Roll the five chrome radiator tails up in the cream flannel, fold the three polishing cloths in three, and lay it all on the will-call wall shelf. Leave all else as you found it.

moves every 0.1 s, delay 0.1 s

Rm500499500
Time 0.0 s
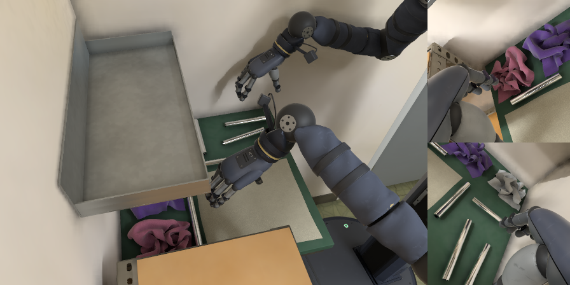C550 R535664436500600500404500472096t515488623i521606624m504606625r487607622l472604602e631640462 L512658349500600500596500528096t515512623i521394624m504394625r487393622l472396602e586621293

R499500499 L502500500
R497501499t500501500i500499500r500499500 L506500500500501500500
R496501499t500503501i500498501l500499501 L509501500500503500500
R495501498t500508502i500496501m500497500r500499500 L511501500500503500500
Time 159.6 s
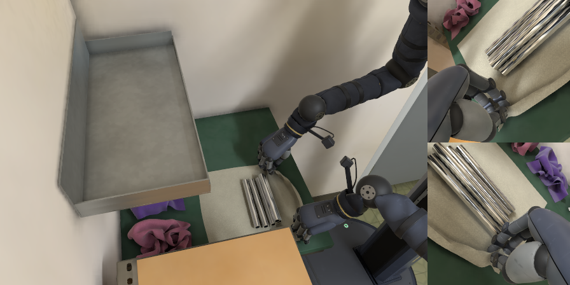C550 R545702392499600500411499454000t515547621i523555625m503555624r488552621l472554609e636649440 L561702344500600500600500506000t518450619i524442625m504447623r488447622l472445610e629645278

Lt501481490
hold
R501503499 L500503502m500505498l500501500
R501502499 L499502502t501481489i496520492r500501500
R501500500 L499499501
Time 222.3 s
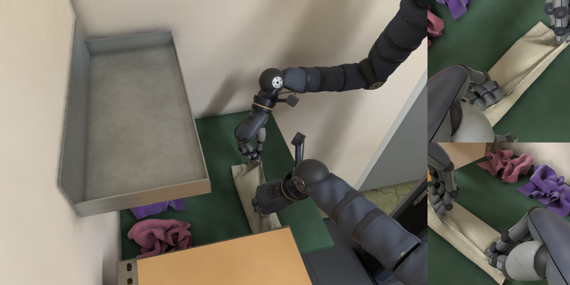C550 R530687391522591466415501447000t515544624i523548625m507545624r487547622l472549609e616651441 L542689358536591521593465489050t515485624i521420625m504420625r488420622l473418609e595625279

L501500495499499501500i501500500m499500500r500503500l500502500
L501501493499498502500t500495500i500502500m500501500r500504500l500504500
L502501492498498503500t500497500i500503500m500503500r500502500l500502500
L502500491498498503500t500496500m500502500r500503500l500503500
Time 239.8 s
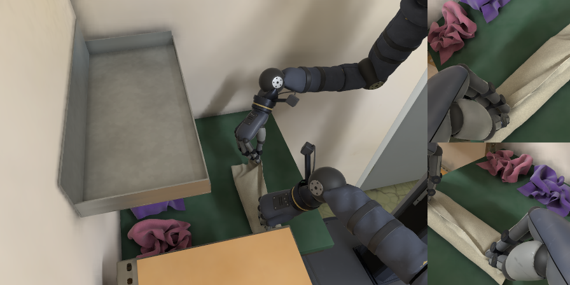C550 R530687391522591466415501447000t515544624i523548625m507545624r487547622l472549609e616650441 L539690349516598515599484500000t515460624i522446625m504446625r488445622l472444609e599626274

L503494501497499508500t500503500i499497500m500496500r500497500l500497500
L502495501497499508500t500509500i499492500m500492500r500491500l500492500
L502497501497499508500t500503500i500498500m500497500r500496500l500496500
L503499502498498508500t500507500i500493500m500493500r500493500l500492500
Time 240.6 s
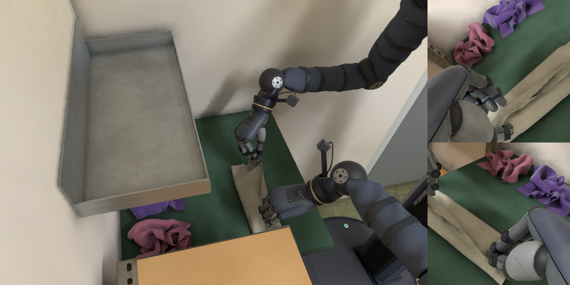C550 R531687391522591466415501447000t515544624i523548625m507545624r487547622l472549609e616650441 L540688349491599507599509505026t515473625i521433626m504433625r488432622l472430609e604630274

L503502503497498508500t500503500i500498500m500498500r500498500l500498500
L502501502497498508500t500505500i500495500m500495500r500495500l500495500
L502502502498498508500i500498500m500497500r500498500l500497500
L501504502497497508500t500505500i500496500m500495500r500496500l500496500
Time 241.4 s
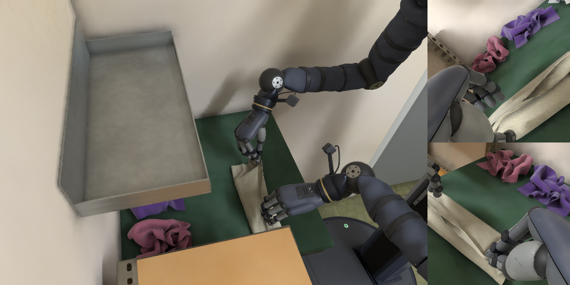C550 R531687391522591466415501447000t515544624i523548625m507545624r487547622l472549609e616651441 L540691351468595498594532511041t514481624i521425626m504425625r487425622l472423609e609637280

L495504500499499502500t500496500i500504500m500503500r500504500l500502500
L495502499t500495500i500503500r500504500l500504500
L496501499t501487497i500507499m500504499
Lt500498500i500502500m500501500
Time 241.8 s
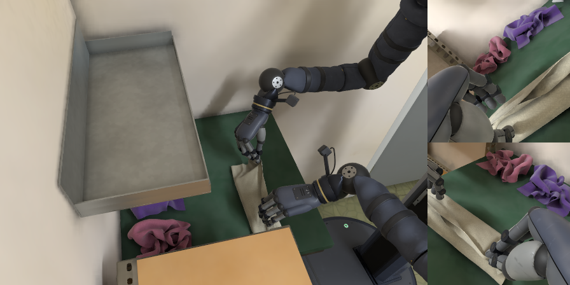C550 R530687391522591466415501447000t515544624i523548625m507545624r487547622l472549609e616651441 L538693351466594496593535512031t515475624i521430625m504429625r487430622l472427609e609638283

L499499500t501491498i500506499m500504499
Lt499506502i500498501m500501501
hold
Lt499507501
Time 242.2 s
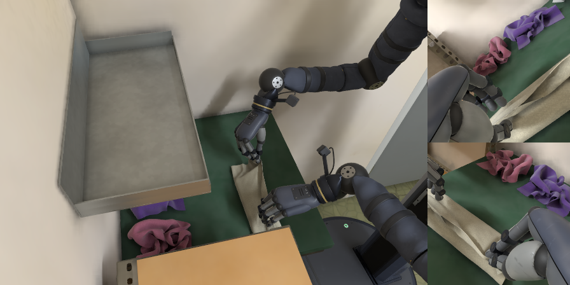C550 R530687391522591466415501447000t515544624i523548625m507545624r487547622l472549609e616651441 L537693351466594496593535512022t515470624i521434625m504432625r488431622l472429609e608637283

L500500501i500499500
L500500503
L500499506501500500500
L499499508501501500500
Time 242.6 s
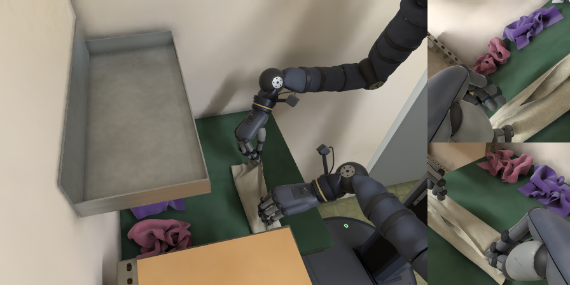C550 R530687391522591466415501447000t515544624i523548625m507545624r487547622l472549609e616651441 L537693352466594496593535512028t515475624i521432625m504432626r488431622l472429609e608638283

L499499509501501500500e495499504
L499498509502501500500
L498498510502501500500
L498499510501502500500
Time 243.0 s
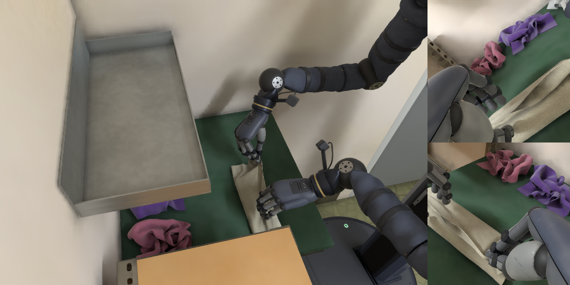C550 R530687391522591466415501447000t515544624i523548625m507545624r487547622l472549609e616651441 L537692356466594499593534511029t515475624i521432625m504432626r488431622l472429609e607638285

L499499510501502500500
L499498510502501500500
L499498510502501500500
L499498510i500501500m500501500r500502500l500502500
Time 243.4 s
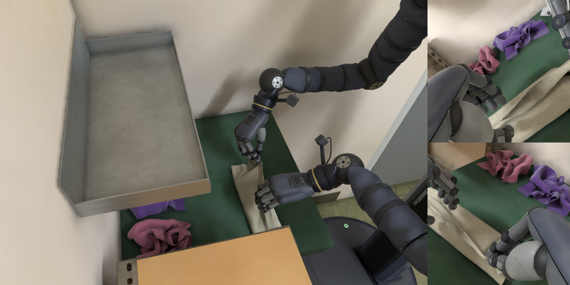C550 R531687391522591466415501447000t515544624i523548625m507545624r487547622l472549609e616651441 L536691361466594502594534510029t515475624i521432625m504432626r488431622l472429609e606638288

L498498508501501500500t501495499i500503499m500502499
L497498506501501500500t500497500i500504500m500504500r500504500l500503500
L495498503t500496500i500504500m500504500r500504500l500504500
L495498500i500504500m500504500r500505500l500505500
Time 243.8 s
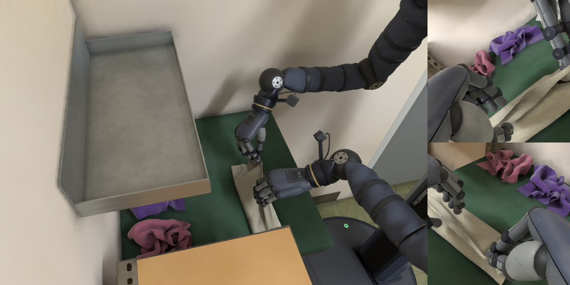C550 R530687392522591466415501447000t515544624i523548625m507545624r487547622l472549609e616651441 L535690364466594503594534509022t515472624i521435625m504434625r488434622l472432609e605638290

L496498498t500497500m500504500
L497499498t500499500i500501500m500501500
Lt501493498i500504499m500502499
Lt500498500i500501500m500501500
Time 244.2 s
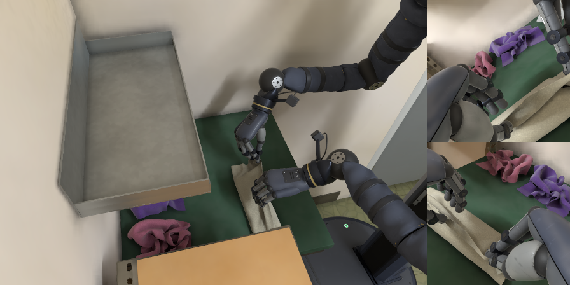C550 R530687391522591466415501447000t515544624i523548625m507545624r487547622l472549609e616651441 L533690363466594503594534509017t515469624i521438625m504438625r488438622l472436609e604638290

Lt500496500i500501500m500502500r500505500l500505500
Lt501492498i500504499m500503499
Lt500501500i500500501m500501500r500502500l500503500
Lt499503501i500498501m500499501r500496500l501497500
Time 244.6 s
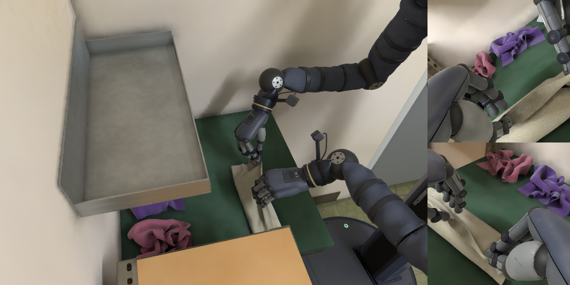C550 R530687391522591466415501447000t515544624i523548625m507545624r487547622l472549609e616651441 L533690363466594503594534509006t516462623i521442624m504441624r488442622l472440609e604638290

Lt499506502i500497501m500498501
hold
hold
L500500501501501499500m500499500l500499500e496496498
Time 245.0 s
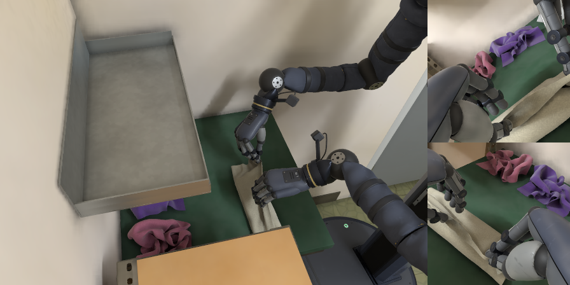C550 R530687391522591466415501447000t515544624i523548625m507545624r487547622l472549609e616651441 L533690363466594503594534509014t515468624i521439626m504439625r487438622l473437609e604638290

L500499503502502497500t500501500i500499500r500499500l500498500e495495497
L499499504503504494500m500499500
L499500506504505493500t500502500i500498500m500498500
L500500506504504493500t500501500
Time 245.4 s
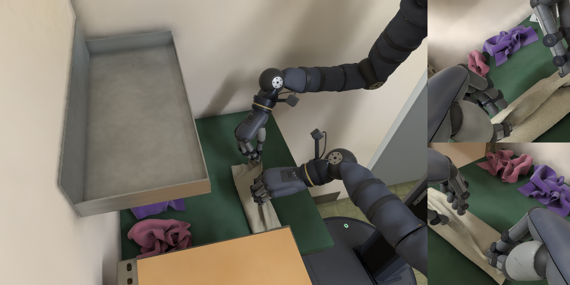C550 R530687391522591466415501447000t515544624i523548625m507545624r487547622l472549609e616651441 L533690365472596508596528506016t515469624i521438626m504438625r487437622l473435610e603636289

L500500506504504492500t500501500i500498500r500499500l500499500
L499499506504504492500t500501500i500499500
L499500505503504493500i500499500m500499500r500498500l500498500
L500500505503504494500
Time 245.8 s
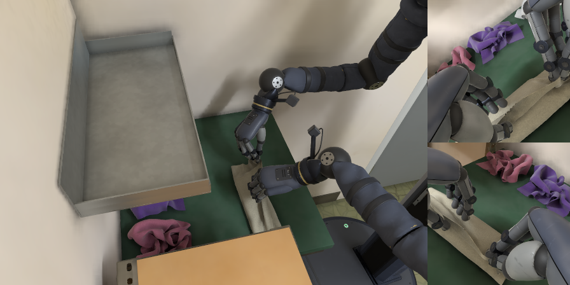C550 R531687391522591466415501447000t515544624i523548625m507545624r487547622l472549609e616651441 L533690368484598515599516501019t515470624i521436626m504436625r487436622l473434610e600634288

L500499503502503496500
L500499501501501498500
hold
hold
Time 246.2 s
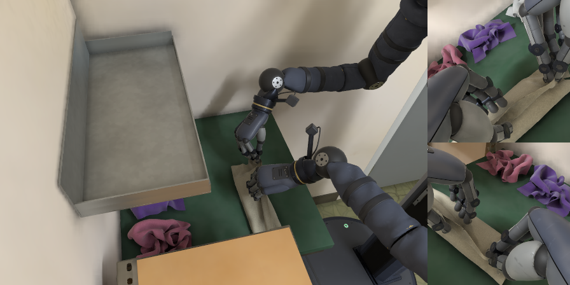C550 R530687391522591466415501447000t515544624i523548625m507545624r487547622l472549609e616651441 L534690369489598518599511499020t515470624i521436626m504436625r487435622l473433610e599633288

L501502501500500499500i500501500m500501500r500501500l500501500
L501503502t500497500i500503500m500503500r500504500l500504500
Lt501495499i500503499m500502499
Lt500498500i500502500m500502500
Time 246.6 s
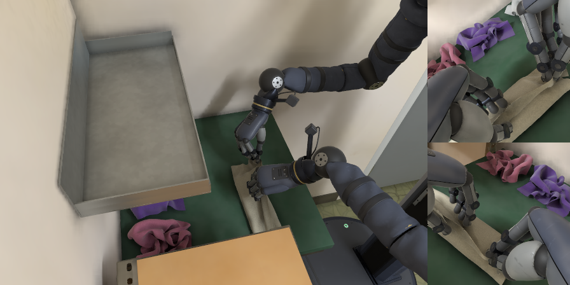C550 R530687391522591466415501447000t515544624i523548625m507545624r487547622l472549609e616651441 L534691370490598518599510499017t515469624i521438626m504437625r487437622l473435610e599633289

L500501500t501495498i500503499m500502499
Lt500499500i500502500m500503500r500502500l500502500
Lt500496499m500501499
Lt501490497i500505498m500502499r500504500l500504500
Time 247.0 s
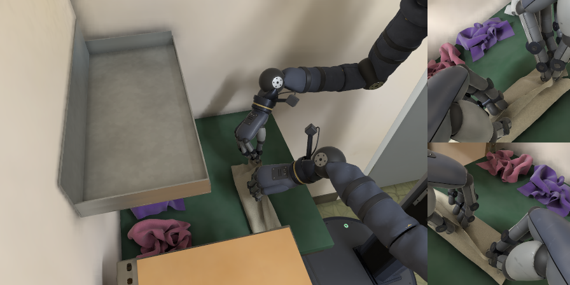C550 R531687391522591466415501447000t515544624i523548625m507545624r487547622l472549609e616651441 L534691370490598518599510499010t515465623i521441625m504440625r487440622l473438610e599633289

Lt500501500i500499500m500500501
Lt500496499i500503499m500502500r500504500l500504500
Lt501492497i500505499m500503499
Lt502483494i499510497m500505498
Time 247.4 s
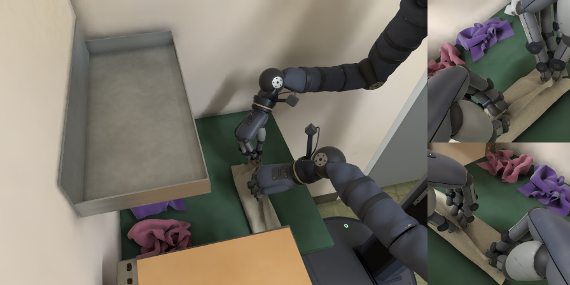C550 R530687391522591466415501447000t515544624i523548625m507545624r487547622l472549609e616651441 L534691370490598518599510499004t516461622i521443624m504441625r487444622l472442610e599633289

Lt502480491i499511496m501506498r500501499l500501500
Lt503480490i499513495m501506498r500502499l500501500
Lt503479489i499515494m500506498r500502500l500502500
L500500501t503478489i499516494r500502500
Lt504478488i499516493m500506498r500502500l500502500
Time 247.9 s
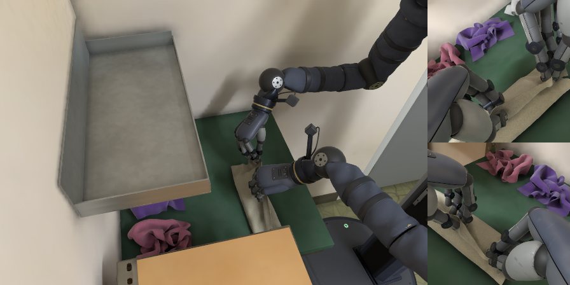C550 R530687391522591466415501447000t515544624i523548625m507545624r487547622l472549609e616651441 L534691370490598518599510499000t515454621i521444624m504446623r487446621l472444610e599633289

Lt504477488i500517493m501506498r500502500l500502500
Li500518493r500502500l500502500
Li500518492
Lt504477488i498519492m500507497r500501500l500502500
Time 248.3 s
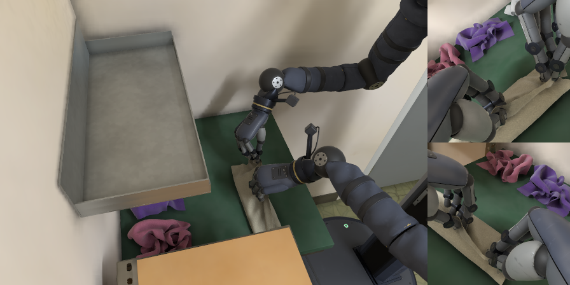C550 R530687391522591466415501447000t515544624i523548625m507545624r487547622l472549609e616651441 L534691370490598518599510499000t515453621i521444625m504447624r487449622l472447610e599633289

Lr500501500
Lm500507497
Lt506477487i503520492m501508497r500501500
Lr500501500
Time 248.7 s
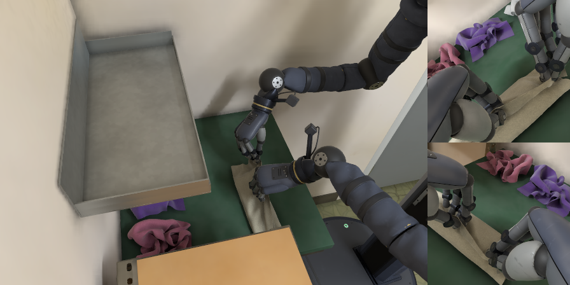C550 R531687391522591466415501447000t515544624i523548625m507545624r487547622l472549609e616651441 L534691370490598518599510498000t513453621i517444625m503447624r487450622l472448610e599633289

Lt505476487l500501500
Lm501508496r500501500
Lt503475486i498520491
Lr500501500
Lm500508496
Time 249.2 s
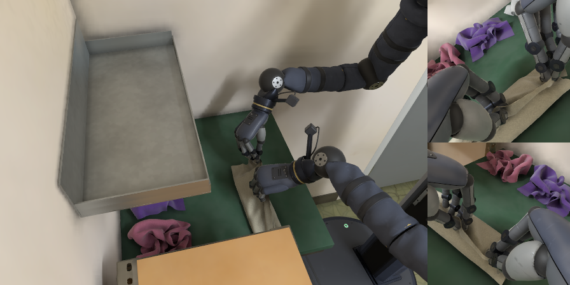C550 R530687391522591466415501447000t515544624i523548625m507545624r487547622l472549609e616651441 L534691370490598518599510498000t516453621i521444626m505448624r487451622l472449610e599633289

hold
hold
hold
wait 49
R501500500499500501500 L501500499499499501500
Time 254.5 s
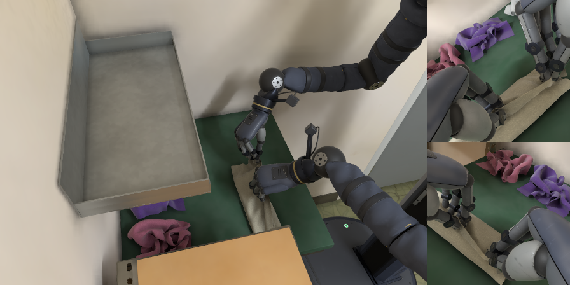C550 R530687391522591466415501447000t515544624i523548625m507545624r487547622l472549609e616651441 L534691370490598518599510498000t513453621i517444626m504448624r487452622l472449610e599633289

R502500500499500503500 L503499500499499502500
R502500501499500504500 L505497500500500503500
R503500501499500504500 L505496500500500504500
R503501500498500505500 L505496500500500504500
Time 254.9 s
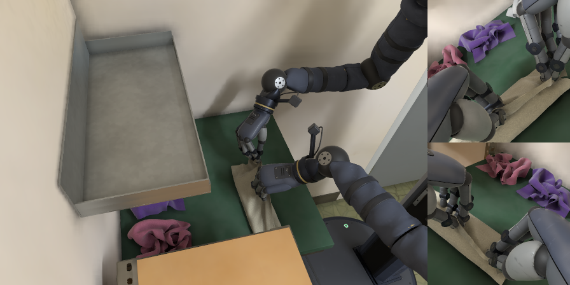C550 R531687392518592465415496447000t515544624i523548625m507545624r487547622l472549609e618651441 L535690370487598517599514499000t513453621i517444626m504448624r487452622l472449610e600634289

R503501501498500505500 L506497500500500505500
R504501501498500506500 L507498500500500505500e504502497
R504501501498500506500 L507499500500500505500
R505502501498500505500 L507500500500500505500
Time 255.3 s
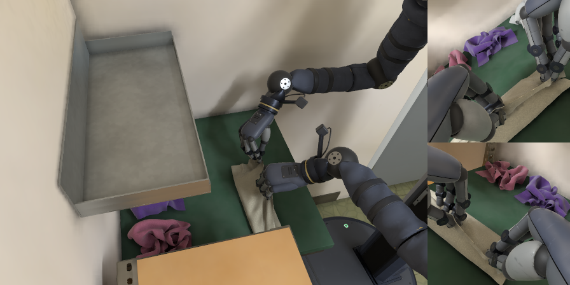C550 R532688392510592462416488447000t515544624i523548625m507545624r487547622l472549609e623650441 L537689370480596517598521499000t513453621i517444626m504448624r487452622l472449610e602635287

R505503501498500505500 L507502501500500505500
R505503501498500506500 L507503501500500505500
R506504501498500506500 L508503501500500505500
R506503501498500505500 L507502501500500505500
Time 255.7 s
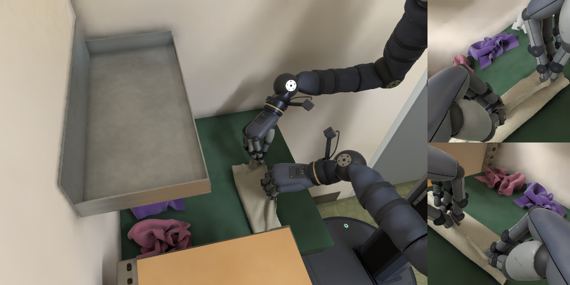C550 R534689392502591459417479448000t515544624i523549625m507545624r487547622l472549609e628650442 L540690370473595517596528499000t513453621i517444626m504448624r487452622l472449610e605637287

R505503502498500504500 L506502501500500504500
R503502501499500504500 L504502500500500503500
R502502501499500502500 L503501500500500502500
R501501500499500501500
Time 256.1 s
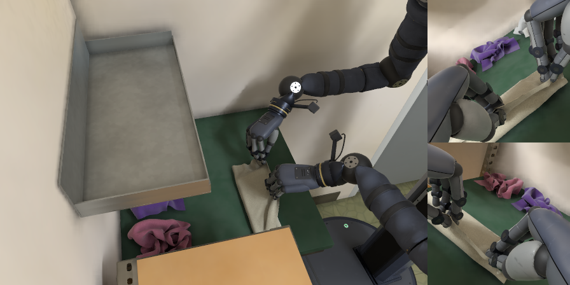C550 R536690393497590458419473448000t515544624i523549625m507545624r487547622l472549609e632649442 L542691371467593517594533499000t513453621i517444626m504448624r487452622l472449610e608639287

hold
hold
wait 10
L501501500498499503500t505479489i502519492m501507497r500499500l500499500
L501502501497499505500t503492496i503511495m501501498r500494500l500495500
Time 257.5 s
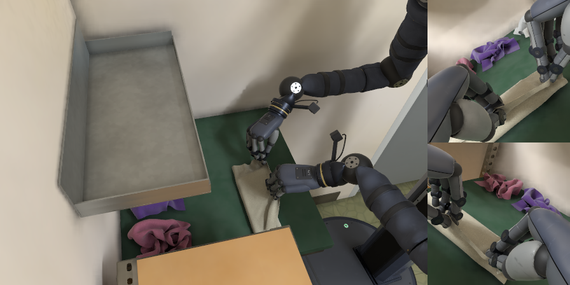C550 R536691393496590457419472449000t515544624i523548625m507545624r487547622l472549609e633649442 L542691371467593517594534499000t513453621i517444626m504448624r487452622l472449610e609639287

Lt502509502i504500499m500494500r500493500l500488500
Lt502514503i504495500m500491501r500489500
Lt501516503i502494500m500492501
Lm500496501r500494500l501497500
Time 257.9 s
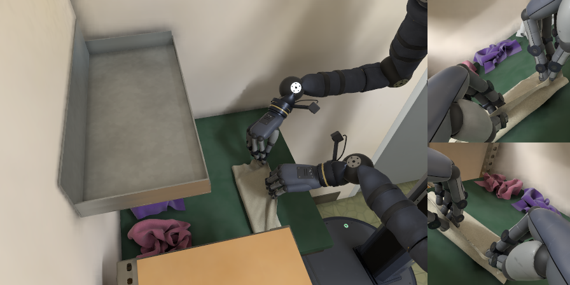C550 R536691393496590457419472449000t515544624i523548625m507545624r487547622l472549609e633649442 L542691371463592515593538499002t515459623i520443625m504442624r487444621l472439610e609640288

L500499497501500499500t500503501i501498500
L500498495501501498500
L500499492499502500500
L501500490497502502500e499496491
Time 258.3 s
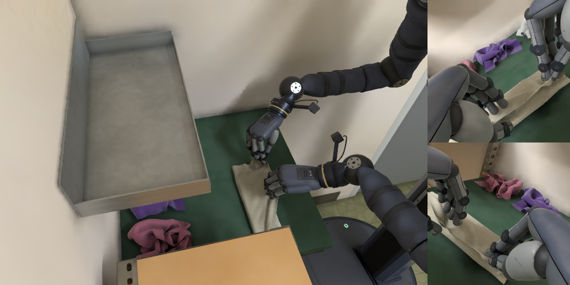C550 R536691393496590457419472449000t515544624i523548625m507545624r487547622l472549609e633649442 L542691370464592516593536498016t515469625i522438625m504438625r487438621l473437610e609640287

L502501490497501503500e500497492
L501502489497501504500
L501502488496501504500
L500501488496501503500
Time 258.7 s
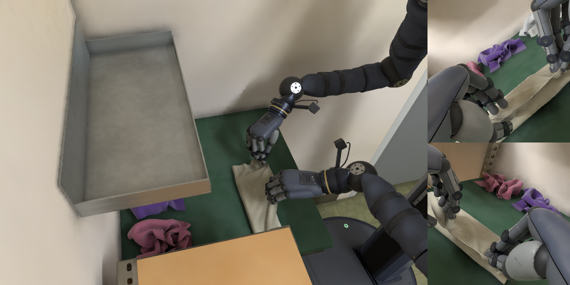C550 R536691393496590457419472449000t515544624i523548625m507545624r487547622l472549609e633649442 L542691365461591512591540495015t515468625i522438625m504438625r487438621l473437610e610638283

L498501487497501502500
L497501486497500502500
L498501486497500501500
L498500488498500501500
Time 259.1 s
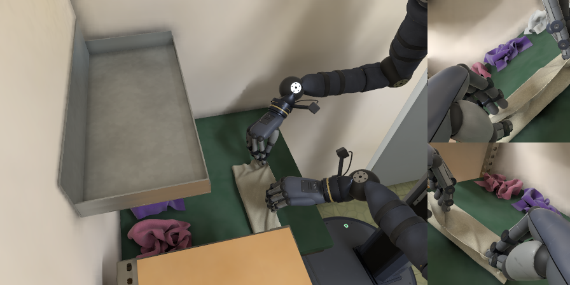C550 R536691393496590457419472449000t515544624i523548625m507545624r487547622l472549609e633649442 L542692359457590508590543491015t515468625i522438625m504438625r487438621l473437610e611638279

L498500491498500501500
L499500493e497496495
L499500496
hold
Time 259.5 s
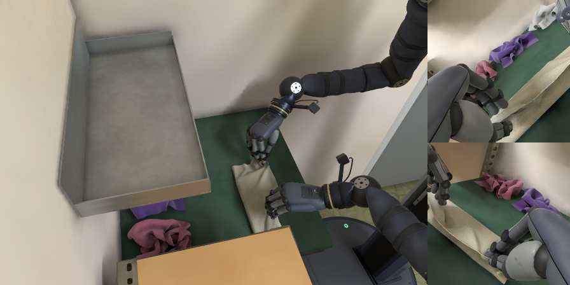C550 R536691393496590457419472449000t515544624i523548625m507545624r487547622l472549609e633649442 L541692354456590505589544490015t515468625i522438625m504438625r487438621l473437610e611636276

hold
hold
L501502502500500503500
L502504504500501506500
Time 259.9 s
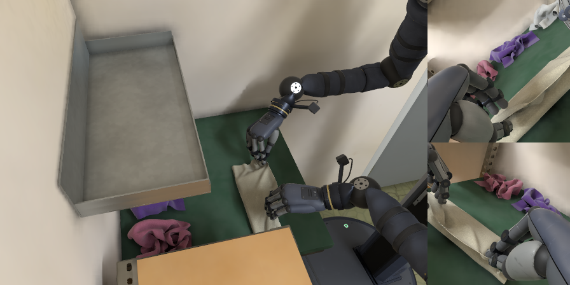C550 R536691393496590457419472449000t515544624i523548625m507545624r487547622l472549609e633649442 L541692354456589505589545490015t515468625i522438625m504438625r487438621l473437610e611636276

L501503505500501505500
L498501503500500503500t500498500r500501500l500501500
L497501501t500499500i499502500m500501500
L496500500t500497500i499503500m500503500r500503500l500502500
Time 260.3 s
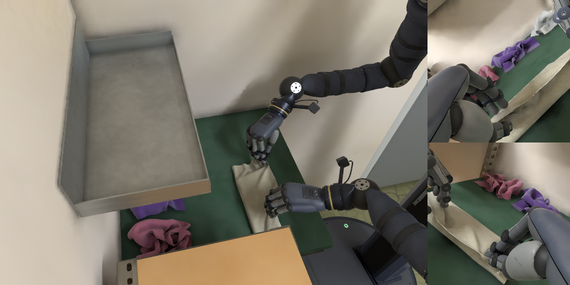C550 R536691393496590457419472449000t515544624i523548625m507545624r487547622l472549609e633649442 L540693356450587505586550489014t515467625i522438625m504438625r487439621l473437610e612638278

L496498500t500495498i500502499m500502499r500502500
L498497500t500496500i500503500m500503500r500503500l500503500
L500497500500500498500t500495499i500502500m500501500r500505500l500505500
L500497500500500496500t501490497i500505499m500503499
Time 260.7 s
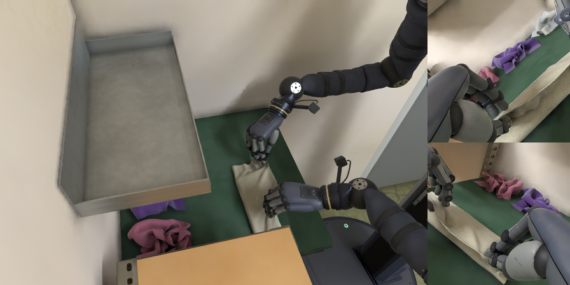C550 R536691393496590457419472449000t515544624i523548625m507545624r487547622l472549609e633649442 L539692356451587505586550489007t515463624i521441625m504441625r487442622l473440610e611638278

L500497500500500496500t500496500i500504500m500505500r500505500l500506500
L500498499499500496500r500505500l500506500
Li500503501m500504501r500505500l500506500
L500500500500500499500t500497501i500505500m500505500r500505500l500505499
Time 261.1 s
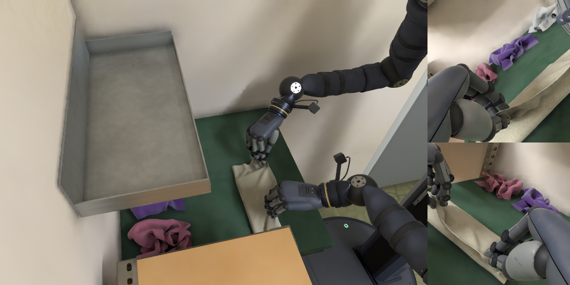C550 R536691393496590457419472449000t515544624i523548625m507545624r487547622l472549609e633649442 L539691356456590505589544489000t515459624i521445625m504446625r487448622l472447610e610637278

Lt500496500i500506499m500506499r500504500
Lt500494500i500507499m500506500
Lt501491497m501502499
Lt502477491i498514495m501506497
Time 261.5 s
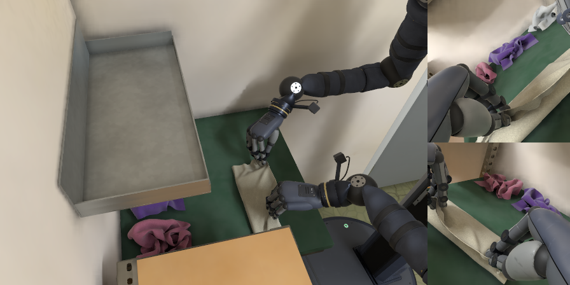C550 R536691393496590457419472449000t515544624i523548625m507545624r487547622l472549609e633649442 L539692356456590505589544489000t515460626i522447626m503450626r487453622l472451609e610636278

Lt504462482i497522490m501511494
Lt505460480i497524489m501513494
hold
hold
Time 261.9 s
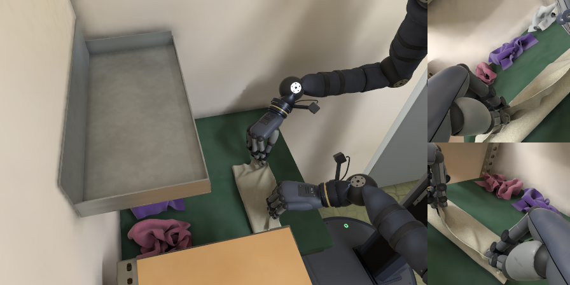C550 R536691393496590457419472449000t515544624i523548625m507545624r487547622l472549609e633649442 L539691356456590505589544489000t515457625i522446627m503452626r487453622l472451609e610636278

Lt505461480
hold
Li496526488
hold
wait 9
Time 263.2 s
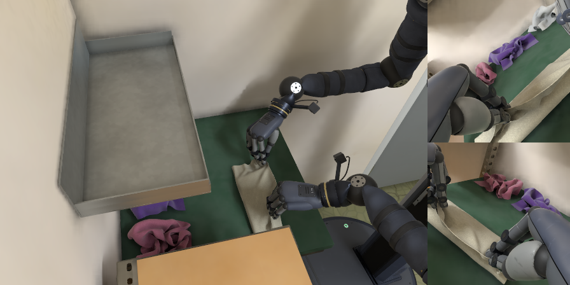C550 R536691393496590457419472449000t515544624i523548625m507545624r487547622l472549609e633649442 L539692356456590505589544489000t516456625i523446627m504452626r487453622l472451609e610636278

hold
hold
hold
hold
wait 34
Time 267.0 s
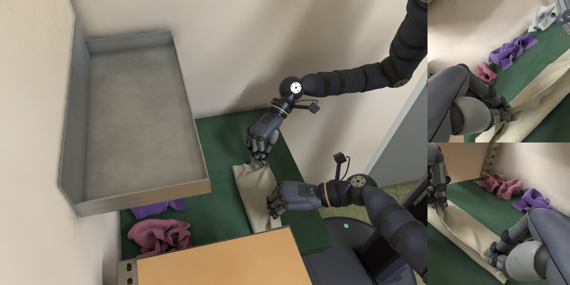C550 R536691393496590457419472449000t515544624i523548625m507545624r487547622l472549609e633649442 L539692356456590505589544489000t516456625i523446627m504452626r487453622l472451609e610636278

hold
R501500500 L501499500500498500500
R501500500500500501500 L503499500500496500500
R501500500 L505499500500495500500
R501500500501501501500 L505499500500493500500
R502501500501501502500 L506499500500491500500
